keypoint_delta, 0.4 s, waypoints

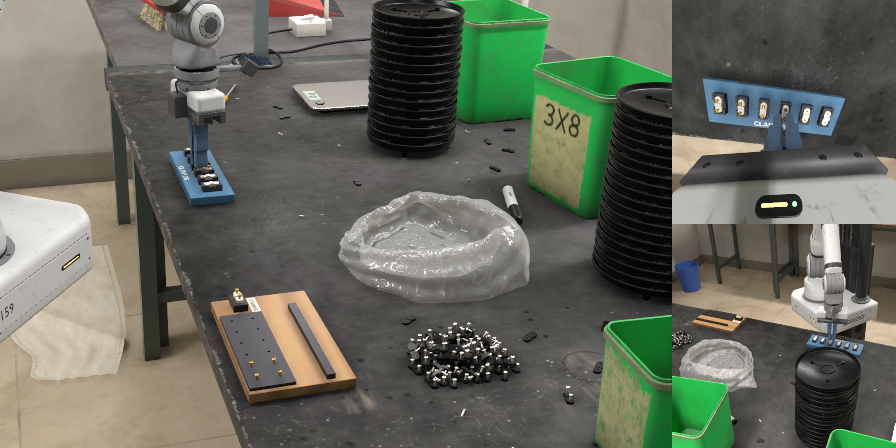R -204 579 1506, 0 100 -1, 51 -1 -86, 5. Camera 1385, 1 42 91, 100 -3 0

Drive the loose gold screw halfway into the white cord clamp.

R498499499499500504503500496
